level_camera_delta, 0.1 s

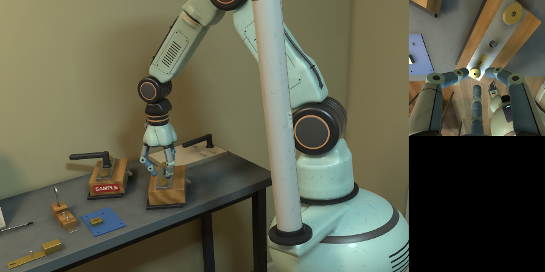R -154 549 1208, 0 100 0, 100 0 2, 36, tips 0 -26 147, 22 13 147, -22 13 147. Base. Camera 654, -2 35 94, 100 6 0

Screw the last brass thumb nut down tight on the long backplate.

R500501499500455500499t500499500i500500500m500500500 B500500500
